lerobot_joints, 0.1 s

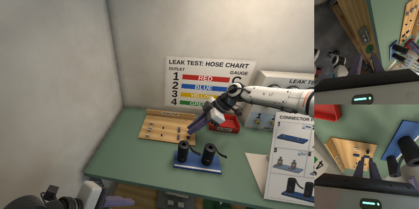R joints 90 50 -111 65 -48 54 -69, 603 -287 73, 22 51 -83, -92 39 -1, 18. L joints 2 13 -21 130 41 -94 87, 354 26 47, 20 -60 -78, 68 -49 55, 35. Torso joints 385. Base. Camera 156 -20 553, 80 -19 -56, -23 -97 0
{"right_j1.pos": 89.8, "right_j2.pos": 50.1, "right_j3.pos": -110.6, "right_j4.pos": 65.2, "right_j5.pos": -47.8, "right_j6.pos": 54.0, "right_j7.pos": -69.1, "right_grip.pos": 14, "left_j1.pos": 2.2, "left_j2.pos": 13.4, "left_j3.pos": -21.1, "left_j4.pos": 129.9, "left_j5.pos": 40.5, "left_j6.pos": -93.7, "left_j7.pos": 87.4, "left_grip.pos": 27, "t1.pos": 385.3, "forward.pos": 0.0, "left.pos": 0.0, "turn_left.pos": 0.0}

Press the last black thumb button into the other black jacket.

{"right_j1.pos": 87.2, "right_j2.pos": 49.2, "right_j3.pos": -110.9, "right_j4.pos": 63.7, "right_j5.pos": -45.9, "right_j6.pos": 51.8, "right_j7.pos": -71.2, "right_grip.pos": 14, "left_j1.pos": 2.1, "left_j2.pos": 13.5, "left_j3.pos": -21.0, "left_j4.pos": 129.8, "left_j5.pos": 40.6, "left_j6.pos": -93.6, "left_j7.pos": 87.3, "left_grip.pos": 27, "t1.pos": 385.9, "forward.pos": 0.0, "left.pos": 0.0, "turn_left.pos": 0.0}
